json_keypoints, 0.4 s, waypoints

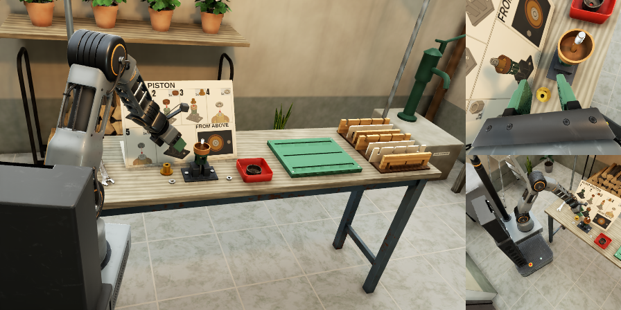R 528 -189 125, 44 -48 -76, -74 -67 0, 46. Base. Camera -586 -261 778, 85 -10 -52, -4 -99 12
{"arm": {"points": [475.8, -130.7, 215.6, 552.6, -166.6, 124.4, 504.0, -210.8, 124.6]}, "base": [0.0, 0.0, 0.000]}

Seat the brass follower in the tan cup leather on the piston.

{"arm": {"points": [476.4, -113.0, 168.5, 554.5, -144.2, 76.8, 508.2, -190.7, 76.7]}}
